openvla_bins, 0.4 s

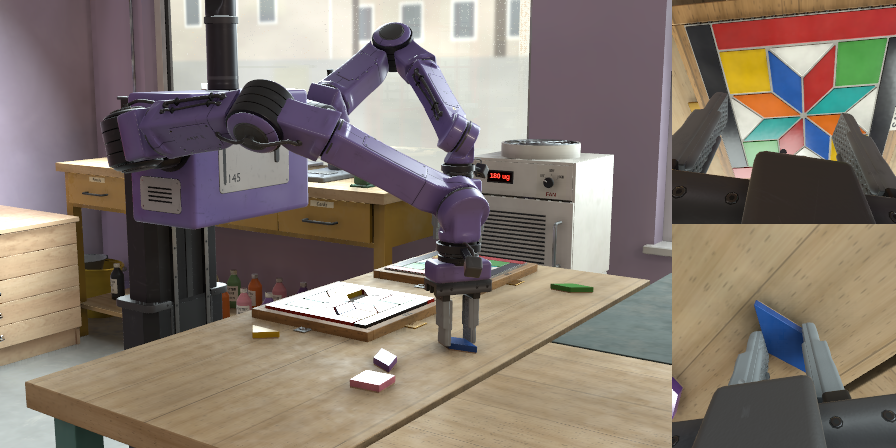R 193 177 1445, 1 99 17, 95 -6 30, 32. L 252 26 1895, 1 98 17, -60 -13 79, 94. Base. Camera 445, -1 -99 -17

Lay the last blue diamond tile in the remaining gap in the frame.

128 122 127 128 128 128 75 128 128 128 128 128 128 255 128 128 128
